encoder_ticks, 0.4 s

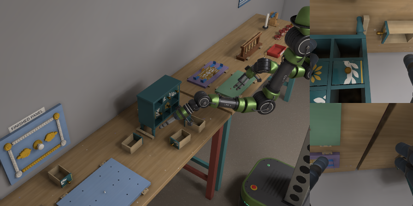R joints -55 -3 115 -49 -105 -54, 425 54 159, 54 25 -81, -29 95 10, 95, tips 0 -57 145, 12 55 147, -12 56 147. L joints 44 13 93 -12 -47 -118, 557 632 168, 65 8 -76, 1 99 11, 124, tips 0 71 145, 12 -70 147, -12 -71 147. Torso joints 748. Base. Camera -263 1788 1375, 49 -62 -61, -79 -61 -2
1428,2015,3355,1489,857,1439,95,0,-57,145,12,55,147,-12,56,147,2552,2195,3106,1913,1510,701,124,0,71,145,12,-70,147,-12,-71,147,748,0,0,2048

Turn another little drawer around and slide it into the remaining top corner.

1428,2016,3354,1489,857,1439,96,0,-57,145,12,56,147,-12,57,147,2478,2078,3232,1855,1378,779,124,0,71,146,12,-70,147,-12,-71,147,748,0,0,2048
